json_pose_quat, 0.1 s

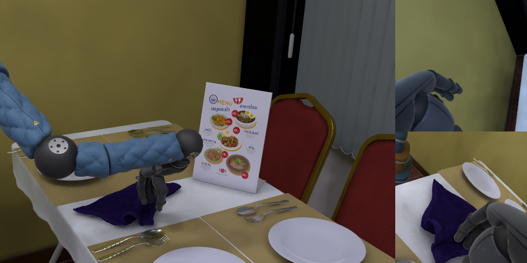R 170 -665 69, 1 0 -100, 60 80 1, 32, tips 16 22 123, 26 71 125, 6 71 125, -15 71 121. L 496 -49 576, 0 0 -100, -100 0 0, 96, tips 17 13 122, 29 -106 123, 6 -107 125, -18 -107 121. Camera -992 -969 712, 92 16 -35, 18 -98 5
{"right": {"position": [0.170, -0.665, 0.069], "rotation": [0.002, 0.316, 0.949, 0.003], "gripper": 0.032, "thumb": [0.016, 0.022, 0.123], "index": [0.026, 0.071, 0.125], "middle": [0.006, 0.071, 0.125], "ring": [-0.015, 0.071, 0.121]}, "left": {"position": [0.496, -0.049, 0.576], "rotation": [0.002, 0.708, -0.706, 0.001], "gripper": 0.096, "thumb": [0.017, 0.013, 0.122], "index": [0.029, -0.106, 0.123], "middle": [0.006, -0.107, 0.125], "ring": [-0.018, -0.107, 0.121]}}

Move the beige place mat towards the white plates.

{"right": {"position": [0.169, -0.664, 0.068], "rotation": [0.002, 0.305, 0.952, 0.004], "index": [0.026, 0.070, 0.125]}}
